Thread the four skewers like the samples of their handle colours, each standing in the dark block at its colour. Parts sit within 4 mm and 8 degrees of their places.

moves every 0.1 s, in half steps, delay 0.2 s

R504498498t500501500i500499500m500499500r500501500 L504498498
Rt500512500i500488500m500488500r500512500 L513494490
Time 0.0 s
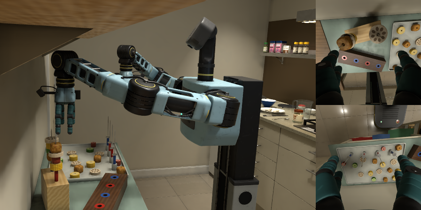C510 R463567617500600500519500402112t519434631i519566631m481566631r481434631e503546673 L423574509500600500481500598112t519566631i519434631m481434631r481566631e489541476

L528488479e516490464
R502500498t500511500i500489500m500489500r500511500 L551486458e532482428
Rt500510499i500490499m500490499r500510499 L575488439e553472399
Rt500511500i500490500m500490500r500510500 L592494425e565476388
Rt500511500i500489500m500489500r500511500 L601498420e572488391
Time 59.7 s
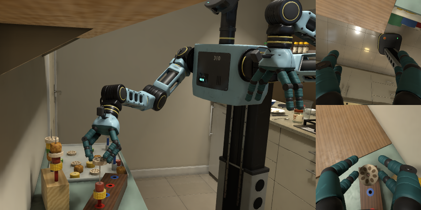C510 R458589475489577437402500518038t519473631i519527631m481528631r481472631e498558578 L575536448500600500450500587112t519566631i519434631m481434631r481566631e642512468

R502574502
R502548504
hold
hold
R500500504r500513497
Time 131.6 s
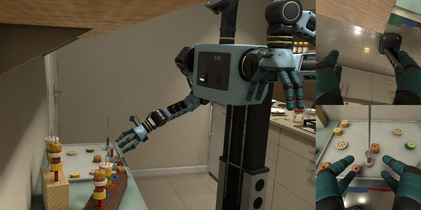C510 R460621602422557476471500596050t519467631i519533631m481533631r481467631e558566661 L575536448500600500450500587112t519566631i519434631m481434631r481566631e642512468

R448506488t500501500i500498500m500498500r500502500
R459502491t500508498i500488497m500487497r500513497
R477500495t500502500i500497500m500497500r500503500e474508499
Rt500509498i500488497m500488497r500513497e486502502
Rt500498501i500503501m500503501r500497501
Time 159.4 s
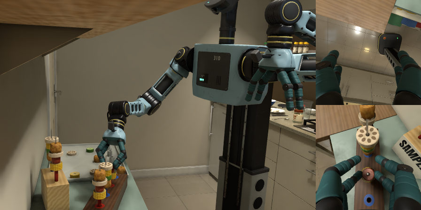C510 R461608512494577436400500509042t519470631i519528631m481521630r481478630e492571619 L575536448500600500450500587112t519566631i519434631m481434631r481566631e642512468

hold
hold
Rm500502501
R503494510
R503480526
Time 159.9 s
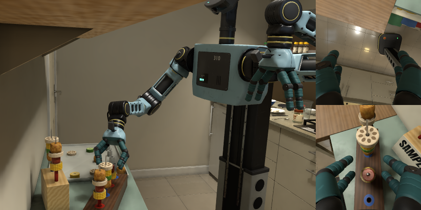C510 R461608512494577436400500509059t519463631i519537631m481537631r481463631e492571619 L575536448500600500450500587112t519566631i519434631m481434631r481566631e642512468

R500470550500502500500
R489472578500510500500
R477488595500518500500
R462512603500526500500
R452532602500530500500
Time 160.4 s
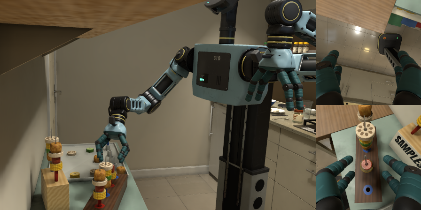C510 R459604523491577436401500514059t519463631i519537631m481537631r481463631e493571629 L575536448500600500450500587112t519566631i519434631m481434631r481566631e642512468

R445546601500532500500
R445550601500534500500
R445550601500536500500
R445550601500536500500e524490554
R445550601500536500500e522488548
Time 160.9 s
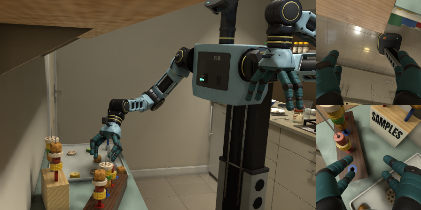C510 R448612543477576440407500536059t519463631i519537631m481537631r481463631e498570643 L575536448500600500450500587112t519566631i519434631m481434631r481566631e642512468

R449548595502532500500
R457540582502528502500
R469530560502520502500
R482516534500512502500
hold
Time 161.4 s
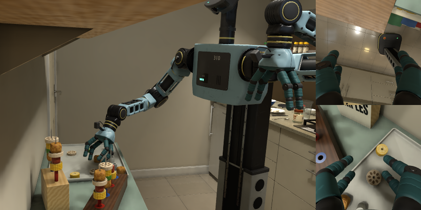C510 R437622561465577446417500556059t519463631i519537631m481537631r481463631e502568652 L575536449500600500450500587112t519566631i519434631m481434631r481566631e642512468

hold
hold
hold
R502526502
R502552502
R502566502
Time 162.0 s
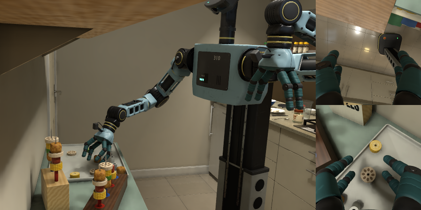C510 R436623563463576447418500557059t519463631i519537631m481537631r481463631e503568652 L575536448500600500450500587112t519566631i519434631m481434631r481566631e642512468

R502560502
R502540502
hold
hold
hold
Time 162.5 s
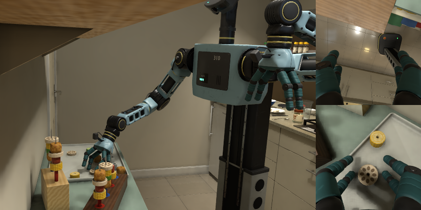C510 R436634563463576447418500557059t519463631i519537631m481537631r481463631e504571648 L575536448500600500450500587112t519566631i519434631m481434631r481566631e642512468

R502500502
hold
Rt500505500i500495500m500495500r500505500
hold
Rt500505500i500495500m500495500r500505500
Rt500505500i500495500m500495500r500505500
Rt500505500i500495500m500495500r500505500
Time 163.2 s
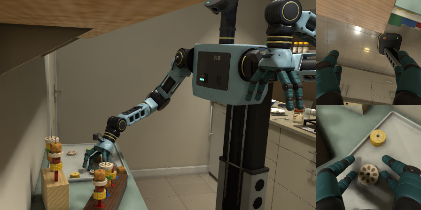C510 R436634563463577447418500557049t519467631i519533631m481533631r481467631e504571648 L575536448500600500450500587112t519566631i519434631m481434631r481566631e642512468

Rt500502500i500499500m500498500r500501500
Rt500507499i500489498m500489498r500511498
Rt500515496i500477493m500476493r500524493
Rt500521493i500468488m500467488r500533488
Rt500496501i500505501m500499500r500501500
R502484502
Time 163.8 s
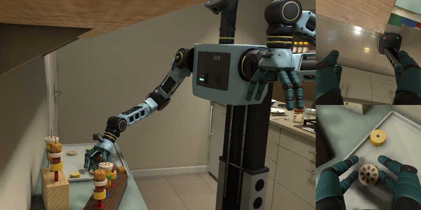C510 R436634563463577447418500557022t519480629i519517628m481528631r481472631e504571648 L575536448500600500450500587112t519566631i519434631m481434631r481566631e642512468

R502460500
R511432487m500498500r500503500
R524412465i500504501m500497500
R540404443500498500500r500504500
R550404426500492500500m500496500e483504478
